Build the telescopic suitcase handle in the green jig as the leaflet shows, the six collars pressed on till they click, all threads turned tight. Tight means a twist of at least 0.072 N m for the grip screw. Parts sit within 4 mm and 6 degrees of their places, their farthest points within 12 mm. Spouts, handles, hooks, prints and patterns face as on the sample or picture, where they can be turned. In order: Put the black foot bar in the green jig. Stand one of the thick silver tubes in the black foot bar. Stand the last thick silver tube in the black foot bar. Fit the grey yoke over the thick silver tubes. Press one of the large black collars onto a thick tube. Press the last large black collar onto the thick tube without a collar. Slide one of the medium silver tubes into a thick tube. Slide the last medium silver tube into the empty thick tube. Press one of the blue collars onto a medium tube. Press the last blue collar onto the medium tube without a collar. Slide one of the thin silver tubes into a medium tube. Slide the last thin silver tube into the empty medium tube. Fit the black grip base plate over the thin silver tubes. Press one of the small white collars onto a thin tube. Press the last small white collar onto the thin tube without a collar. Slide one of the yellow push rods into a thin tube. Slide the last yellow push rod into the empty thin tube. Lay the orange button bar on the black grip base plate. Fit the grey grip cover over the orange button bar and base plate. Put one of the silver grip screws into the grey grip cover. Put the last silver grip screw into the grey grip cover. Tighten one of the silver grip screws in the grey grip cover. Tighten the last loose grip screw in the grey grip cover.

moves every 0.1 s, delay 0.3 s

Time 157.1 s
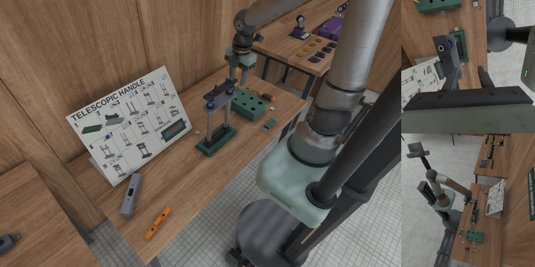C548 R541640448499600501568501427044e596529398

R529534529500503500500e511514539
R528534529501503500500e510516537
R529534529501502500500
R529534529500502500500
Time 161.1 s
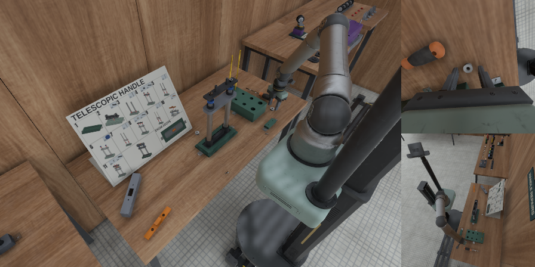C548 R610733516500600500552500414044e626597472

hold
R500500500
R500500500500500500460
R500500500500500500460
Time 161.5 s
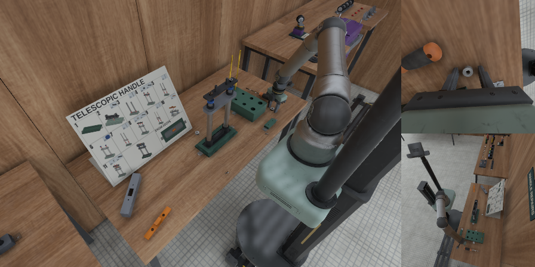C548 R610736515500600500552500414044e626600473

R500500500500500500460
R500500500500500500490
R500500500500500500490
R500500500500500500490
hold
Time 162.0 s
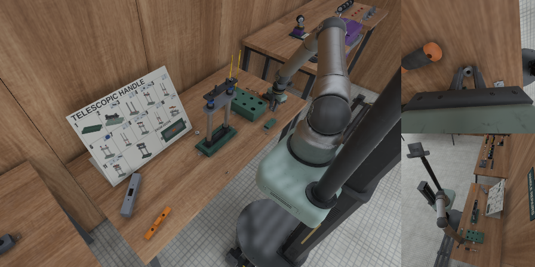C548 R610736515500600500552500414021e626600473

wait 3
R499489501
R498476503
R494464511e503478492
R488458518e501478492
R485454521e497478493
R482454519e494478493
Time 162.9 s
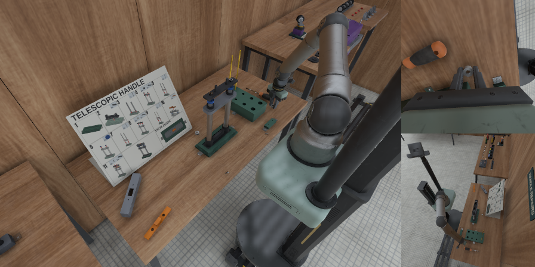C548 R610729517500600500552500414021e626595471

R478454512e491475491
R474454502
R471457489
R469463479
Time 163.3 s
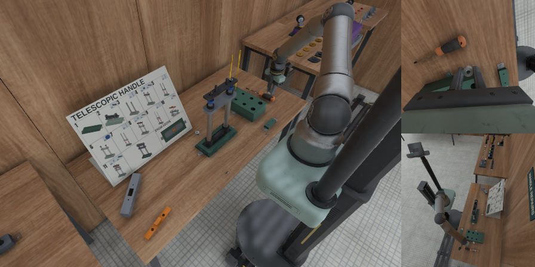C548 R602709525500600500552500414021e625586468

R468466472
R468468470e487468479
R468468469e488471478
R469469469
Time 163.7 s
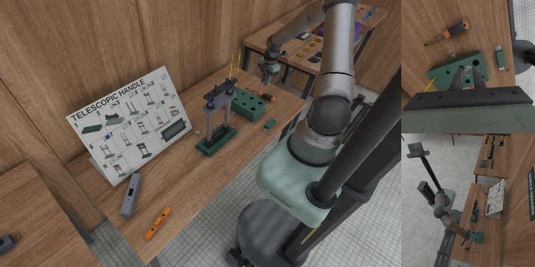C548 R590691519500600500552500414021e618571462

R468469469
R468469469
R468468468
R469468468e489478474
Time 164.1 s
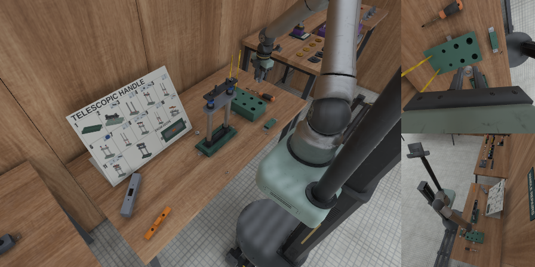C548 R576677505500600501552500414021e612557452

R468469469e490480474
R469469470e489482473
R468468469e488483472
R468468468e488484472
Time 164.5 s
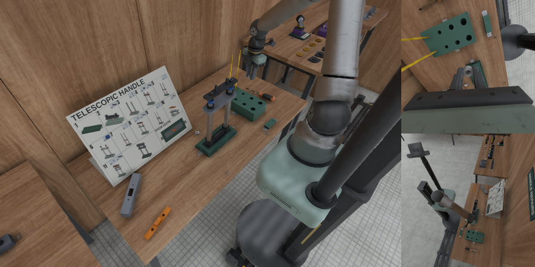C548 R560662490500600500552500414021e604544437

R469470470e489486474
R471473472e491489477
R478483479
R486494487
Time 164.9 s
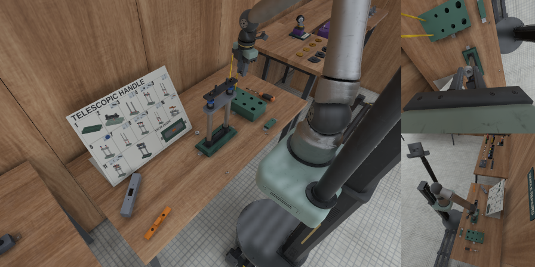C548 R546648476500600500552500414021e599537424

R493500494
hold
hold
hold
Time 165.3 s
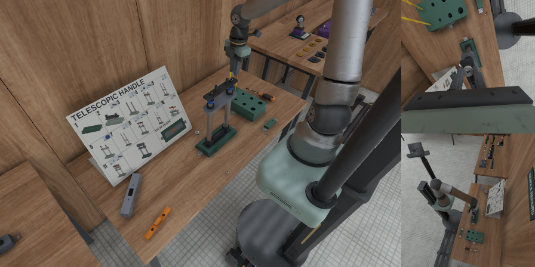C548 R539643469500600500552500414021e597535420

R500500500
R499501500
R497505498
R495510496
R495512496
R497511498
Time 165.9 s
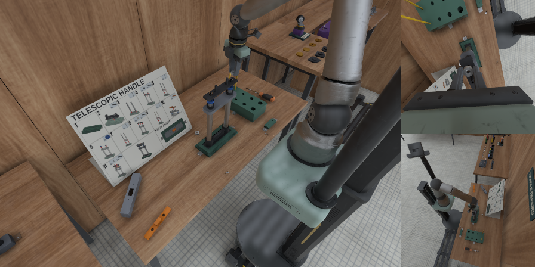C548 R539644469500600500552500414021e597535420

R498507499
hold
hold
hold
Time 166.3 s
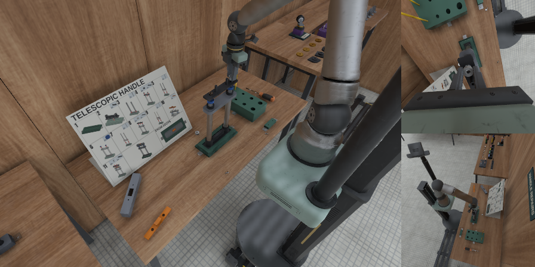C548 R537648468500600500552500414021e595536423

R500501500
R500503500
R500504501
R500504501
R500503500
hold
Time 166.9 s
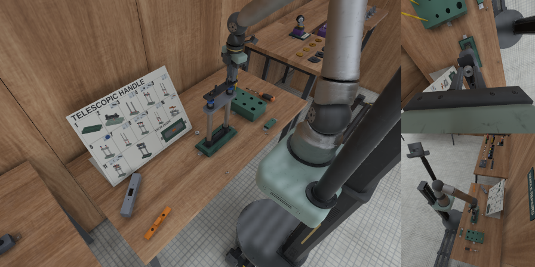C548 R537649467500600500552500414021e595537423

hold
hold
R500503500
R500506500
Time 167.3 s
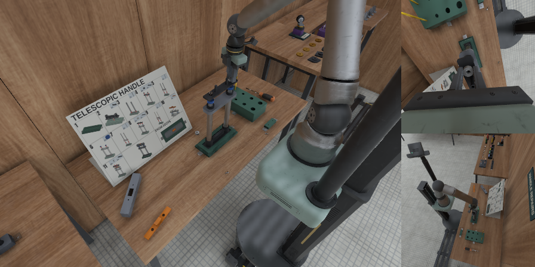C548 R537650468500600500552500414021e595537424

R500508500
R500510499
R501513499
R501515500
hold
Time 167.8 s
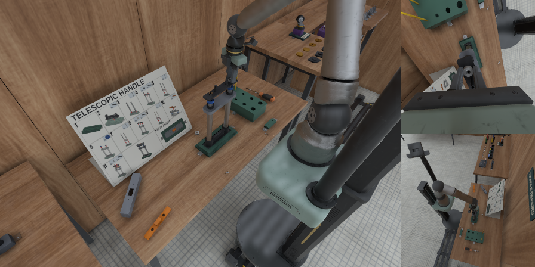C548 R537651468500600500552501414021e594537425

R501510500
R501504499
R501498499
R500497500
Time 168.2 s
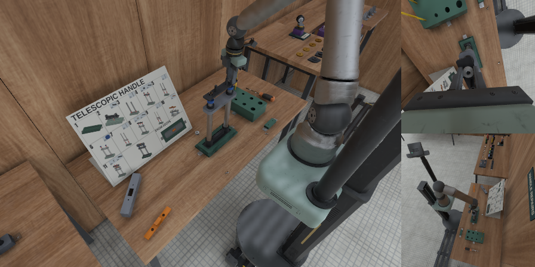C548 R537652468500600500552500414022e594538426

hold
R500499500
hold
R500499500500500500510
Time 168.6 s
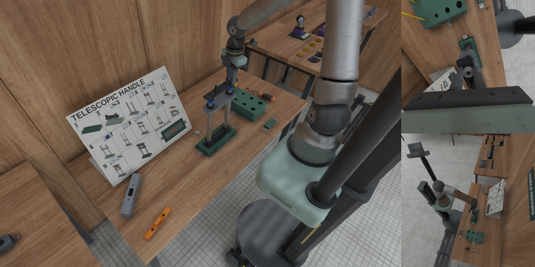C548 R537652468500600500552500414021e594537425

R500499500500500500509
hold
hold
hold
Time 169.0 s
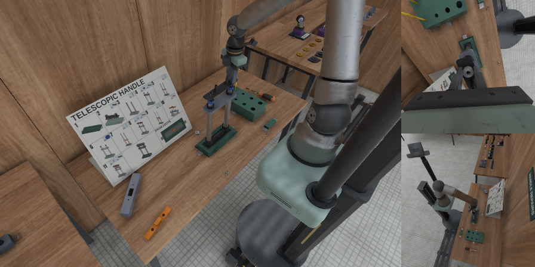C548 R537651468500600500552500414031e594537425

hold
hold
hold
hold
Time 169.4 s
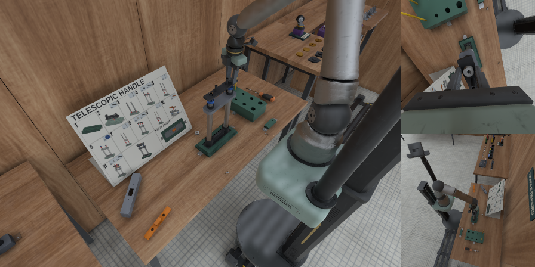C548 R537651468500600500552500414030e594537424

hold
Re493499495
Re489497491
Re490498492
hold
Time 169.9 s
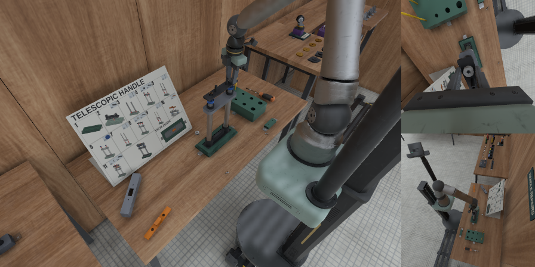C548 R537651468500600500552500414030e594537424

hold
hold
R500491500500500500512
R500481500
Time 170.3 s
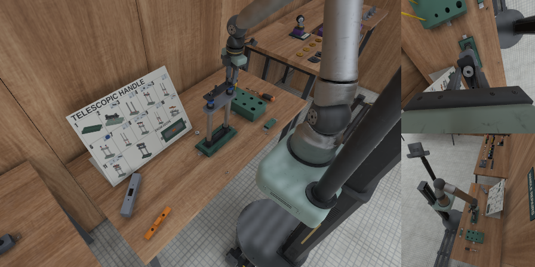C548 R537651468500600500552500414030e591536421

R500471500
R500466500
R500470500
R500479500
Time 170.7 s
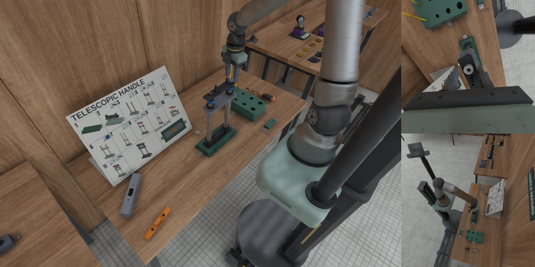C548 R537647468500600500552500414042e591535419

R500489500
hold
hold
hold
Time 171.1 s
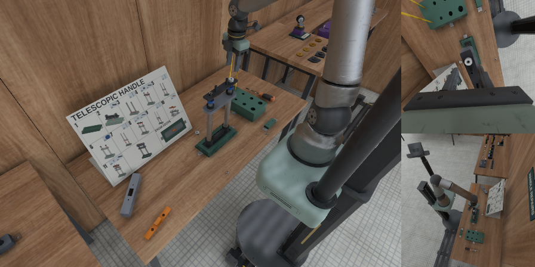C548 R537635468500600500552500414042e593532411

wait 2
R500500501500499500500
R499501501500496500500
R497502501500493499500
R495502502500489499500
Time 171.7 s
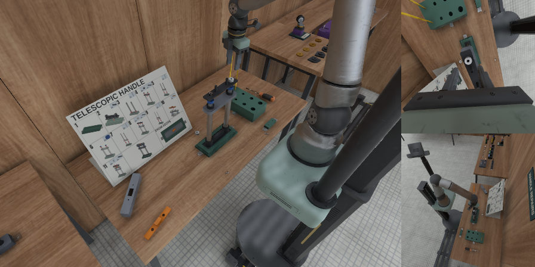C548 R537634468500600500552500415042e593532411

R494503503501485499500
R493504504501481498500e493503506
R491505505500477498500e491504507
R489506505500474498500e490504509
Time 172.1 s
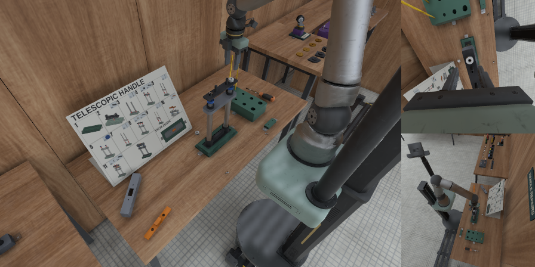C548 R535635468501600500563500422042e593533413

R489507506501471497500e490505510
R487507506501468497500e488506511
R485509506500466496500e486507511
R484509506500464495500e484507511
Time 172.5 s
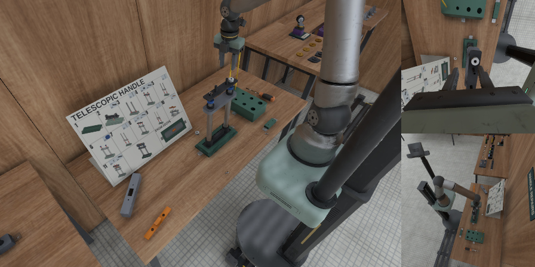C548 R531637470504600502586498450042e589534416

R483511505500461495500e483508510
R482512505500460494500e481509509
R481512505500458493500e479510508
R480512505499457492500e478511507
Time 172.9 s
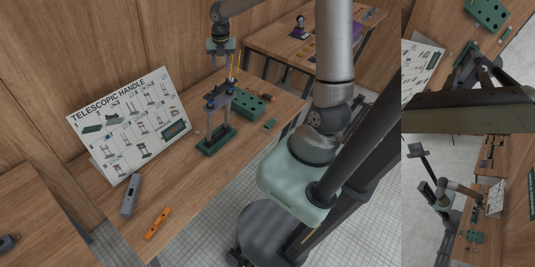C548 R525641473509599505600491501042e583537421

R480513504499457491500e476511506
R479514503499457491500e475511504
R478514503498457490500e475512503
R479513502498457489500e475513501
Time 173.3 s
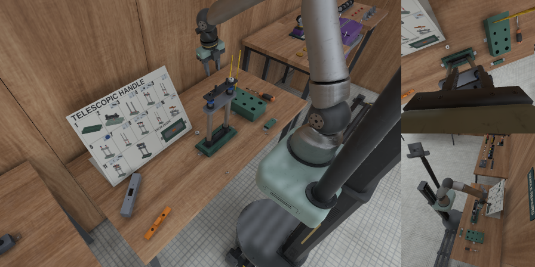C548 R516646475514598512578482560042e574542425

R479513501498458488500e475512499
R479512500499460488500e475512498
R479512500499462488500e476512496
R480511500498464488500e478512495
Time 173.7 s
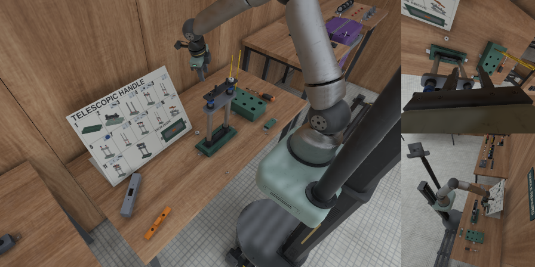C548 R507652476520596520522476595042e563547426

R481510499498466487500e479511494
R482509498499469488500e480510493
R484508498499472489500e483509493
R486507498499475489500e485509494
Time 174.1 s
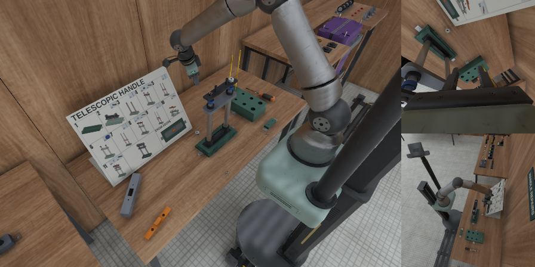C548 R497658476524592531457482588042e550554424

R487506498499479490500e487508494
R489505498499482492500e489506494
R491503498499486494500e492505495
R493502499500490495500e494504496
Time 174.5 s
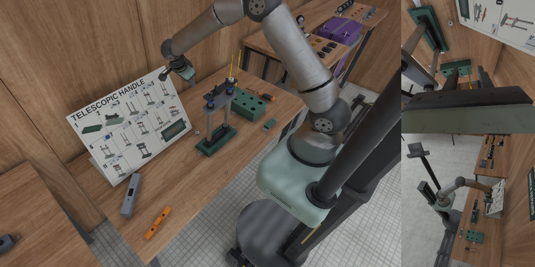C548 R491661475525589538427491568042e545557422

R496502499500493497500e496502497
R499501499500496498500
R500500500
hold
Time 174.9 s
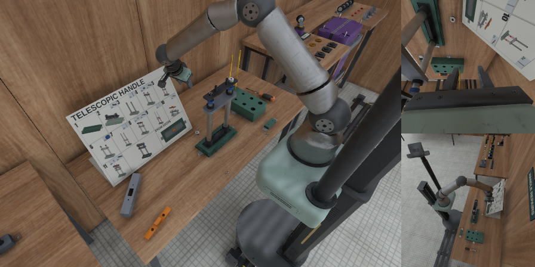C548 R487662474525587543415499552042e541559420

hold
hold
R502510499501500500500
R505521498502500499500
R507533496503500498500
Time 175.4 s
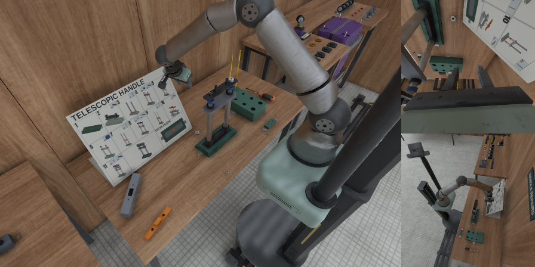C548 R487662474525587543414500550042e540560420

R509541496504500498500
R510547496504499498500
R510548495504499498500
R510548495504499498500
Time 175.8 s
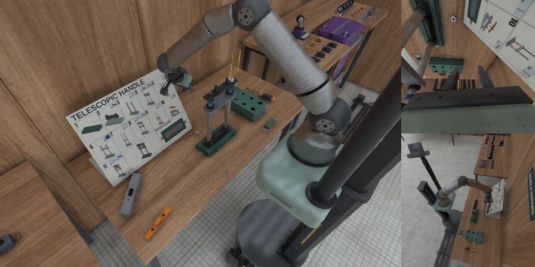C548 R489671473527585545414500550042e537563419

R511548495504500498500
R512548494505500498500
R511548494505499497500
R511546495504499497500
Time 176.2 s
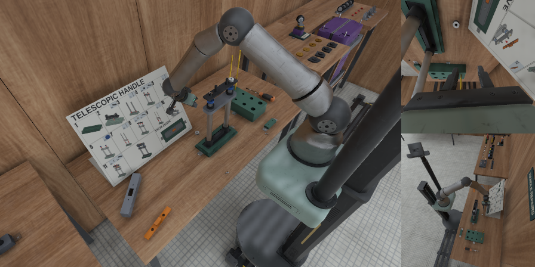C548 R493692472529581551413500549042e528574418

R510543496503499498500
R507534497502500499500
R503524498
R501512499501500500500
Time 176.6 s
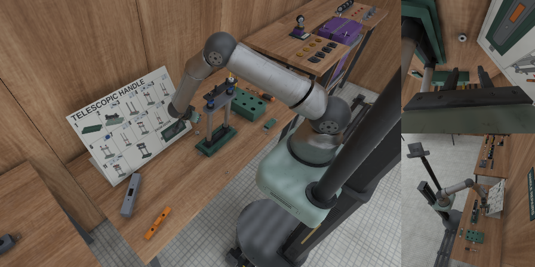C548 R498713469532576557413500549042e518589414

hold
R500500500
hold
hold
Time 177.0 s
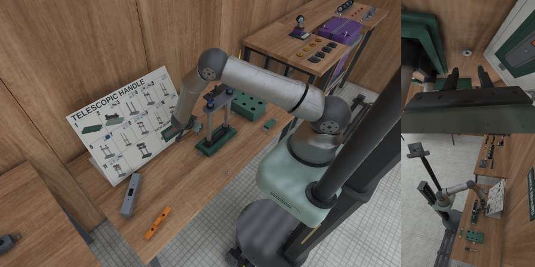C548 R500724468533574558413500549042e514599413

hold
R499507500
R499515500
R500519500
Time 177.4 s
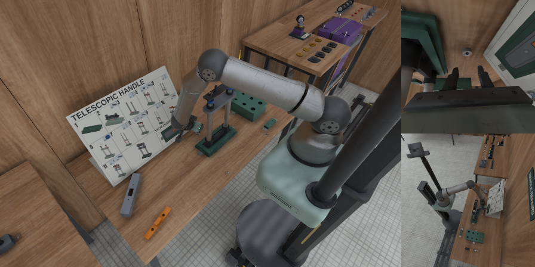C548 R500724468533574559413500549042e514599412

R500518500500499500500
R499516500
R500513500
R500507500
